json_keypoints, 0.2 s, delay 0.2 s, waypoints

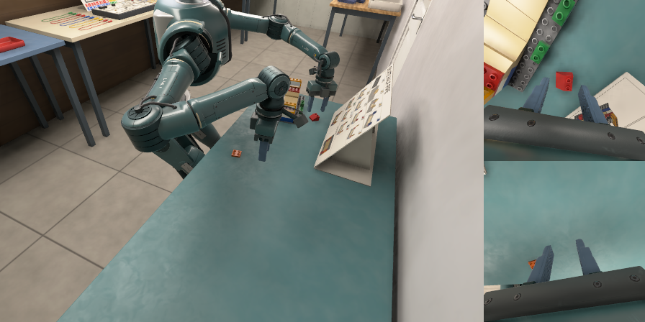R 269 -423 151, 0 0 -100, -28 -96 0, 38. L 538 6 51, 0 0 -100, 99 11 0, 50. Base. Camera 171 -1013 632, 5 75 -66, 100 -1 5
{"right": {"points": [268.2, -422.5, 270.8, 276.7, -394.4, 150.8, 260.4, -450.6, 150.8]}, "left": {"points": [537.2, 5.9, 170.6, 572.1, 10.0, 50.7, 502.9, 2.5, 50.5]}, "base": [0.0, 0.0, 0.000]}

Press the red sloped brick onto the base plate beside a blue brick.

{"right": {"points": [268.4, -422.8, 270.6, 276.8, -394.7, 150.6, 260.5, -450.9, 150.6]}, "left": {"points": [538.2, 4.1, 166.6, 571.8, 14.1, 46.7, 505.0, -5.2, 46.5]}, "base": [0.2, 0.8, 0.001]}
